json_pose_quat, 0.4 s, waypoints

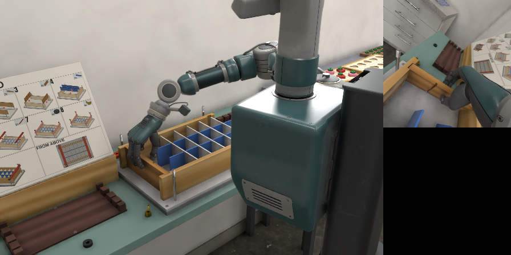R 526 -35 64, -1 4 -100, 18 98 4, 24, tips 15 27 124, 23 67 126, 6 66 126, -10 40 66, -22 39 60. Base. Camera -253 630 660, 60 -67 -43, -76 -65 -3
{"arm": {"position": [0.526, -0.035, 0.064], "rotation": [0.009, -0.090, -0.996, -0.021], "gripper": 0.024, "thumb": [0.015, 0.027, 0.124], "index": [0.023, 0.067, 0.126], "middle": [0.006, 0.066, 0.126], "ring": [-0.010, 0.040, 0.066], "little": [-0.022, 0.039, 0.060]}, "base": [0.000, 0.000, 0.000]}

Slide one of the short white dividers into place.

{"arm": {"position": [0.526, -0.041, 0.091], "gripper": 0.025, "little": [-0.021, 0.040, 0.059]}}
